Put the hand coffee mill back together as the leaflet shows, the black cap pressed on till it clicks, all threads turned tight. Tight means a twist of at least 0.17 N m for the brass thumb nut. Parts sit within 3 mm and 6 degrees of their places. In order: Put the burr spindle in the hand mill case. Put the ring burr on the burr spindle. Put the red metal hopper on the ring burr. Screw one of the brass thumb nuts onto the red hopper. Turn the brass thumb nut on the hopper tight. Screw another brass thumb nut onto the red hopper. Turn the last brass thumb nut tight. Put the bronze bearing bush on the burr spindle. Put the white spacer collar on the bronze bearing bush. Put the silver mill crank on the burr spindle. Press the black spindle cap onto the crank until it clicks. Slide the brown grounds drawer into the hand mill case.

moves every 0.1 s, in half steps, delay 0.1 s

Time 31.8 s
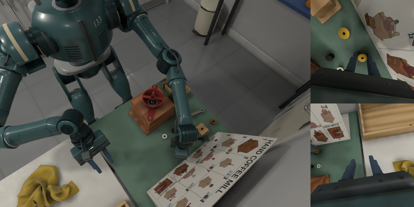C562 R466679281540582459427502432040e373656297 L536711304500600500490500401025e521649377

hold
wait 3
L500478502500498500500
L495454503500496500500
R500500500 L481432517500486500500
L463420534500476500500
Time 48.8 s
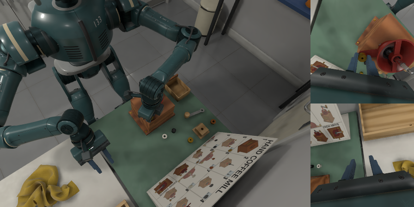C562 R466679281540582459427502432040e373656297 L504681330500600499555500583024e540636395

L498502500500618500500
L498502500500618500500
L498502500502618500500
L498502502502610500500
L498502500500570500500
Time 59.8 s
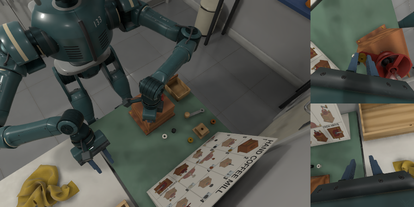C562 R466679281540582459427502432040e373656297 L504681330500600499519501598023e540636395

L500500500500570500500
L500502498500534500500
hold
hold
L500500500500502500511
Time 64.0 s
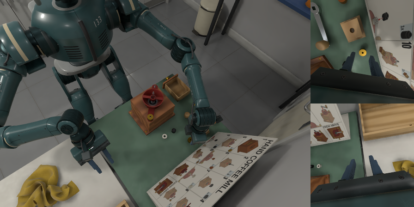C562 R466679281540582459427502432040e373656297 L550703316499600499514499401042e535646390

L502500500500500500500
hold
hold
L498516502500502500500
L498530502
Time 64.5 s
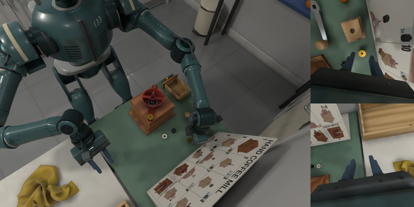C562 R466679281540582459427502432040e373656297 L551703316500600499516499401042e535646390

L498536502
L498530500
L500518500
hold
hold
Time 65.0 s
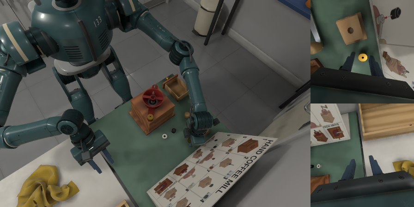C562 R466679281540582459427502432040e373656297 L550711316500600500515500401042e534649389

L500500500500500500460
L500500500500500500460
L500500500500500500462
hold
hold
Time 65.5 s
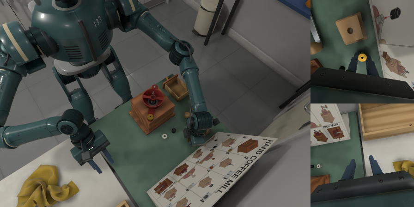C562 R466679281540582459427502432040e373656297 L550711316500600499515499401023e534649389

hold
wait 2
L500480502
L499458506
L491438527500496500500
L481432549500494500500
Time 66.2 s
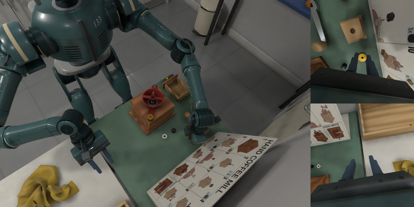C562 R466679281540582459427502432040e373656297 L550705318500600499515499401023e535648391

L475428573500494500500e552470581
L466430587502494502500e549468590
L458432596502494502500e540476591
L454436597502492502500e531478585
L446442596502492502500e523484577
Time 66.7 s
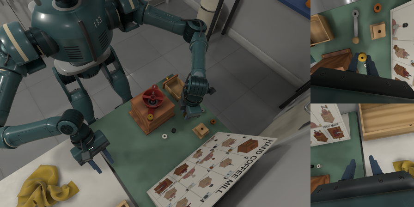C562 R466679281540582459427502432040e373656297 L541686339501600498521498402023e548640412

L438444592502492500500e516484568
L429450587502492500500e510482555
L420458581502490502500e506484544
L411470567502490502500e502488523
L407486550502492502500e500492502
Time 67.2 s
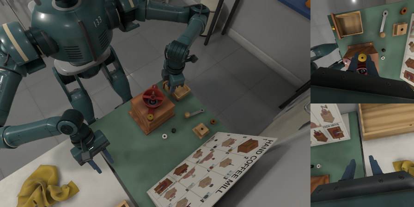C562 R466679281540582459427502432040e373656297 L523673363501600498530498404023e552636430

L426504529502492500500
L447518513502494500500
L471526505
L489530502
L500520500
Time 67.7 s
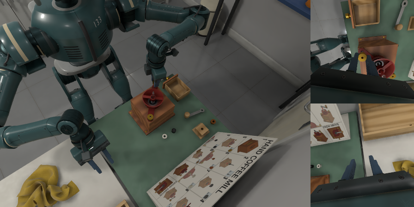C562 R466679281540582459427502432040e373656297 L508676369501600500534499406023e552636428

L500506500
hold
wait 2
L500504500
L500508500
L500508500
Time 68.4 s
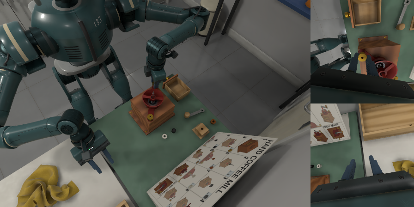C562 R466679281540582459427502432040e373656297 L508678369500600500534499406023e552637428

L500508500
L500508500
L500508500
hold
L500502500
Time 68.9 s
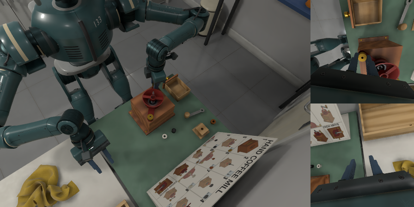C562 R466679281540582459427502432040e373656297 L508680369500600500534500406023e552638428

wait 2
L500504500500546500500
L500504500500594500500
L500504500500612502500
L500504498500612502500
L500504498500614500500e500500500
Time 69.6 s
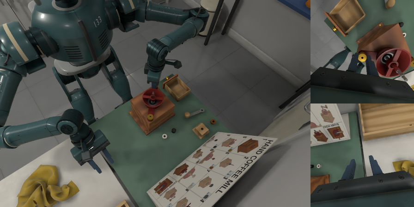C562 R466679281540582459427502432040e373656297 L508680369500600500470500405023e552639428

L500504498500614500500
L500504498500614500500
L498504498500614500500
L499504496500614500500
L499504496500614500500
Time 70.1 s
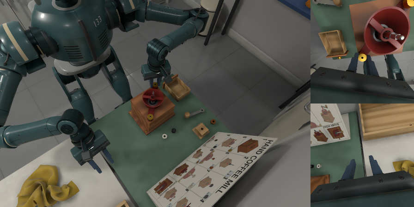C562 R466679281540582459427502432040e373656297 L508680370500600500402500480023e552640428

L499504496500614500500
L497504495500614502500e502500502
L496504497500614502500
L496504497500616502500
L494504497500616502500
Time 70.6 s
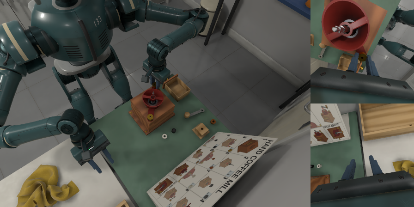C562 R466679281540582459427502432040e373656297 L508680370500600500434500575023e552640428

L494504497500614502500
L494504497500614502500
L494504499500614502500
L494504499500616500500
L494504499502616500500e501498496
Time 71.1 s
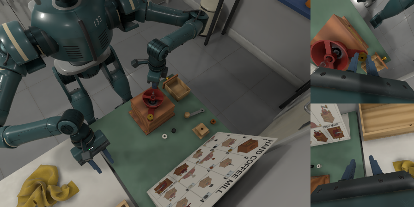C562 R466679281540582459427502432040e373656297 L509680369501600499544500590023e552641428

L494504499502614500500
L496504501502614502500
L496504501502616502500
L496504501502614500500
L496504501502614500500
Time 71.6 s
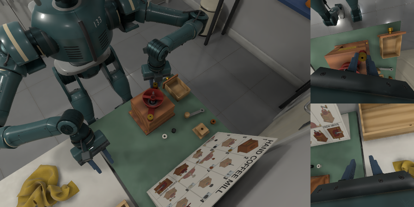C562 R466679281540582459427502432040e373656297 L508680369500600499599500516023e552642428

L496504501502608500500
L498504502502568500500
hold
hold
L498504502500502500500
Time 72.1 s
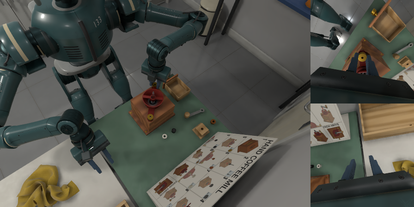C562 R466679281540582459427502432040e373656297 L508680369500600499590500456023e552642428

hold
hold
L498504502502452500510e502492502
L498502502502402500508
L500500500500384500500
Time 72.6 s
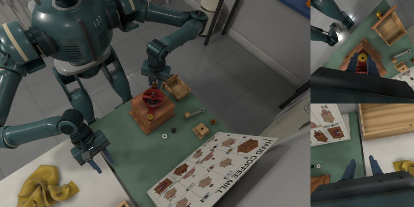C562 R466679281540582459427502432040e373656297 L508681369500600500598500479031e552642428

L500500500500382500500
L500500500500382500500
L500500500500382500500
L500498500500382500500e502492502
L500500500500382500500
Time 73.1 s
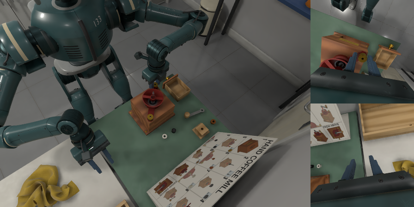C562 R466679281540582459427502432040e373655297 L508681369500600500562500578031e552642428

L500500500500382500500
L500500500500382500500
L500500500500382500500
L500500500500382500500
L500500500500382500500e500494500
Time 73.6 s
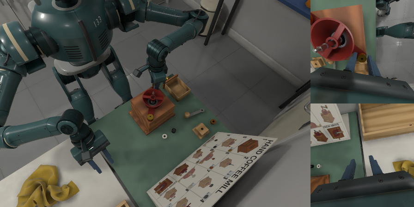C562 R466679281540582459427502432040e373656297 L508680369500600500457500590031e552641428

Re496498499 L500500500500382500500
L500500500500382500500
L500500500500382500500
L500502500500382500500
L500500500500382498500
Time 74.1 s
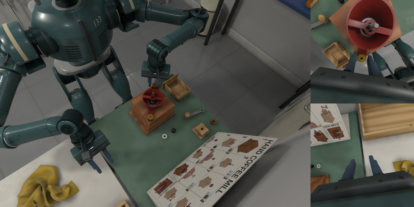C562 R466679281540582459427502432040e373655297 L508681369499600500400499501031e552640428

L500498500500382498500
L500500500500382500500e500494500
L500500500500382500500
L500500500500382500500
L500500500500382500500
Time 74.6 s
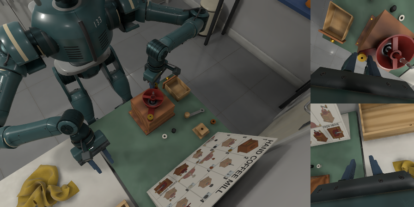C562 R466679281540582459427502432040e373656296 L508680369500600500455500411031e552639428

L500500500500382500500
L500500500500382500500e500494500
L500500500500390500500
L500500500500432500500
L500500500500484500490
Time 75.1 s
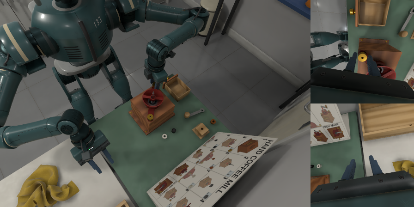C562 R466679281540582459427502432040e373656296 L508680369500600500554500416031e552638428

L500500500500546500500
L500500500500594500500
L500500500500614500500e498498498
L500500500500618500500
L500500498500620500497
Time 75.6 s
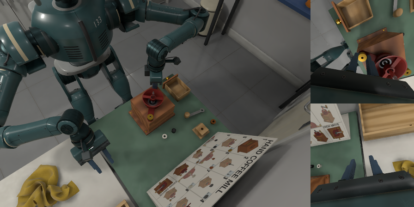C562 R466679281540582459427502432040e373656296 L508680369500600500492500400023e552638428

L500500498500620500497
L500500498500618500500
L500500498500618500500
L499500496500618500500e500496498
L499500496500618500500
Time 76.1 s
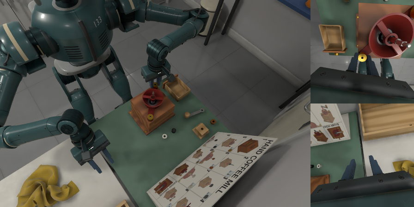C562 R466679281540582459427502432040e373656296 L508680370500600500407500463023e552640428

L499500496500618502500
L497500495500618502500
L497500495498618502500
L497500495498620502500
L496500497500620502500
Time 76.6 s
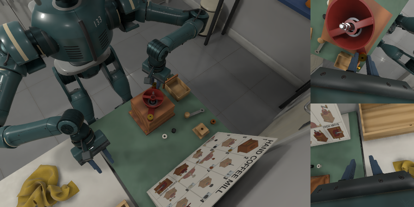C562 R466679281540582459427502432040e373655297 L508680370500600500426500567023e552640428

L494500497500618502500
L494500497500618502500e500496498
L494500497500620502500
L494502499500618502500
L494502499500618502500
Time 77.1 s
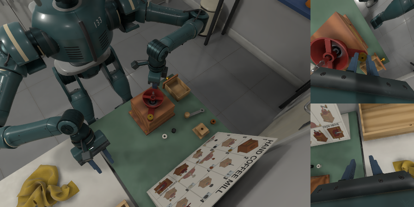C562 R466679281540582459427502432040e373656296 L509681369501600500528500596023e552640428

L494502499502620502500
L494502501502620502500
L496502501500618502500
L496502501500618502500e500498502
L496502501502620500500
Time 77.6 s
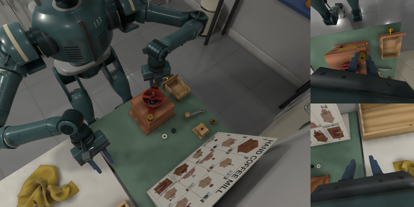C562 R466679281540582459427502432040e373656296 L508681369500600499598500517023e552642428

L496502501502612500500
L498502502502568502500
L498500502500524502500
hold
hold
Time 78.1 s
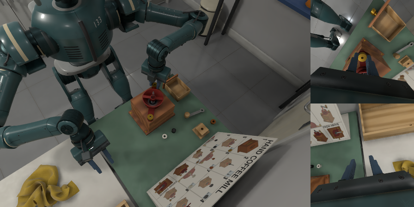C562 R466679281540582459427502432040e373656296 L508681369500600499589499454023e552642428

L498500502502450500508
L498500502502400500500
L500500500500382500500
L500500500500382500500e500494500
L500500500500382500500
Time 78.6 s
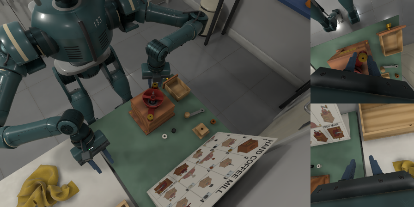C562 R466679281540582459427502432040e373656296 L508681369500600500597500522031e552642428

L500500500500382500500
L500500500500382500500
L500500500500380500500
L500500500500380500500e501494504
L500500500500382500500
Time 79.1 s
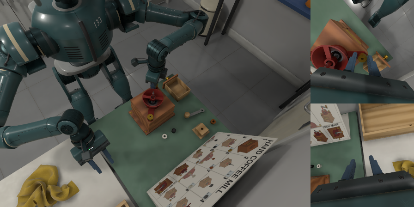C562 R466679281540582459427502432040e373656296 L508681369500600500522500598031e552641428

L500500500500382500500
L500502500500382500500
L500500500500382498500
L500500500500382498500e500494498
L500500500500382500500
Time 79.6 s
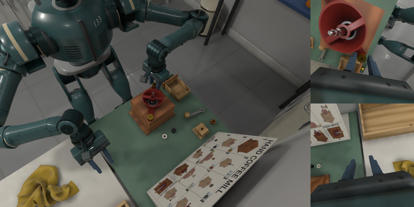C562 R466679281540582459427502432040e373655297 L508681369500600500422500563031e552641428

L500500500500382500500
L500500500500382500500
L500500500500382500500
L500500500500382500500e501492504
L500500500500382500500
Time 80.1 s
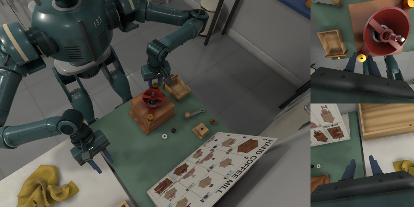C562 R466679281540582459427502432040e373655297 L508681369499600500415499448031e552640428

L500500500500382498500
L500500500500382498500
L500500498500382500500
L500500500500382500500e502492502
L500500500500382500500
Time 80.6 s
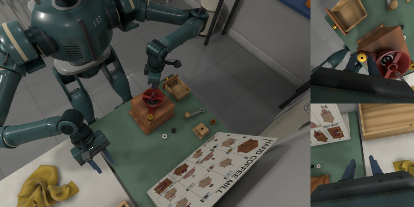C562 R466679281540582459427502432040e373655297 L508681369500600500498500400031e552639428

L500498500500390500500
L500500500500430500500
L502500500500482500489
L500500500500546500500
L500500500500594500500
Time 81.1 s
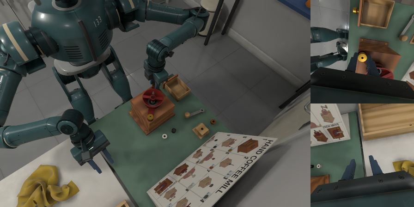C562 R466679281540582459427502432040e373655297 L508681369500600500553500415024e552638428

L500500500500616500500
L500500500500618500500
L500500500500618500500e500498500
L500500498500618500500
L500500498500618500500
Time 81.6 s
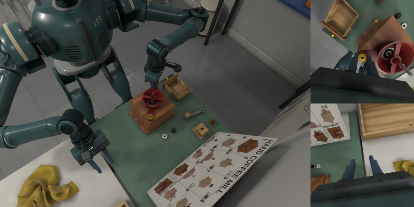C562 R466679281540582459427502432040e373656296 L508681370500600500451500413023e552639429

L498500498500618500500
L498500498500620500500
L499500496500620500500
L499502496500618502500e500498500
L497502495500618502500
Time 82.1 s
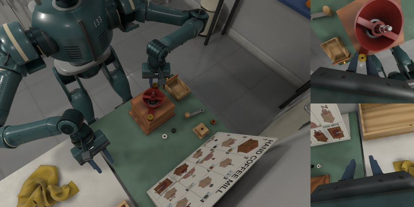C562 R466679281540582459427502432040e373656296 L508681370500600500400500506023e552640428

L496502497498618502500
L496502497500618502500
L496502497500618502500
L494502497500620502500
L494502497500620502500
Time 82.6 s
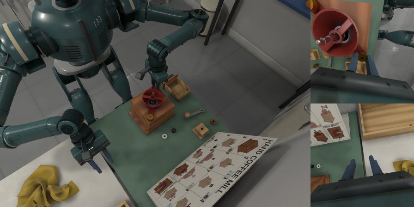C562 R466679281540582459427502432040e373655297 L509681369501600500461500592023e552641428

L494502497500618502500
L494502499500618502500e500498500
L494502499502620502500
L494502499502620502500
L496502499500618502500
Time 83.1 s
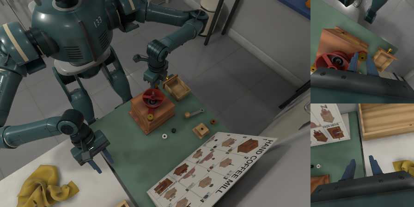C562 R466679281540582459427502432040e373656296 L508681369501600500566500575023e552641428

L496502501500618502500
L496502501500620502500
L496502501502620500500e500498498
L496502501502610500500
L498502502502568502500
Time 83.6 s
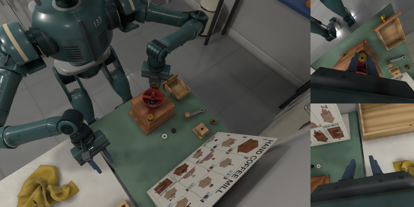C562 R466679281540582459427502432040e373656296 L508681369501600500597499474023e552642428

L498502502500524502500
hold
hold
L498500502502452500510
L498500502502402500508
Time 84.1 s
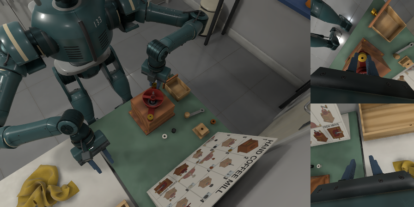C562 R466679281540582459427502432040e373656296 L508681369500600499591500459023e552642428

L500500500500382500500
L500500500500380500500
L500500500500382500500e500494500
L500500500500382500500
L500500500500382500500
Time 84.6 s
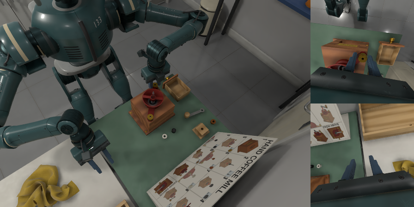C562 R466679281540582459427502432040e373656296 L508681369500600500578500563031e552641428

L500500500500382500500
L500500500500382500500
L500500500500382500500e501494504
L500500500500382500500
L500500500500382498500
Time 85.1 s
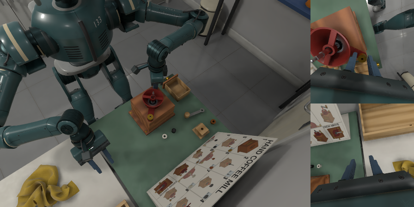C562 R466679281540582459427502432040e373656296 L508681369499600500478500598031e552641428

L500502500500382498500
L500500500500382500500
L500500500500382500500e500494500
L500500500500382500500
L500500500500382500500
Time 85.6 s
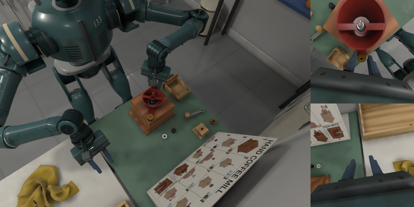C562 R466679281540582459427502432040e373656296 L508681369500600500403500523031e552640428

L500500500500382500500
L500500500500382500500
L500500500500382498500e502492502
L500500500500382498500
L500500500500382500500
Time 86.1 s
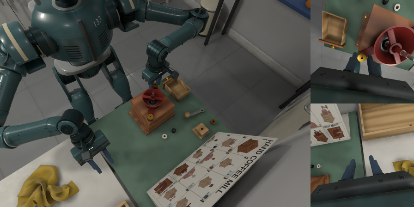C562 R466679281540582459427502432040e373655297 L508681369500600500436500423031e552639428

L500500500500382500500
L500500500500382500500
L500500498500382500500e502494502
L500500500500390500500
L500500500500432500500
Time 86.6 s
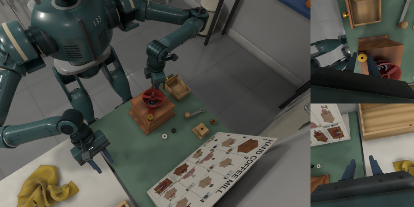C562 R466679281540582459427502432040e373655297 L508681369500600500540500409031e552639429

L500500500500484500489
L500500500500546500500
L500500500500594500500
L500500500500614500500
L500500500500618500500
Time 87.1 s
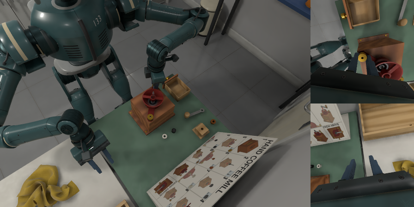C562 R466679281540582459427502432040e373655297 L508681369500600500515500401023e552639429

L500500500500618500500
L500500498500618500500
L500500498500618500500e499496496
L500500498500618500500
L499500496500620500500
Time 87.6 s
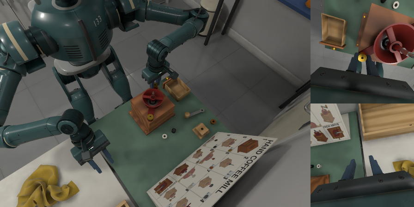C562 R466679281540582459427502432040e373655297 L508681370500600500418500443023e552640429

L499500496500620500500
L499500496498618502500
L497500495498618502500
L497500495500618502500
L497500495500618502500e500498498
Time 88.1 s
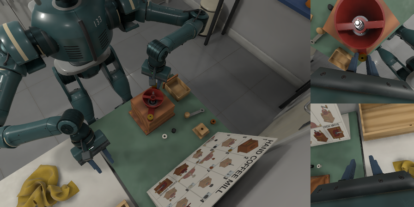C562 R466679281540582459427502432040e373655297 L508681370501600500413500549023e552641428

L494500497500618502500
L494500497500620502500
L494500497500620502500
L494500497500618502500
L494500499500618502500e498498498
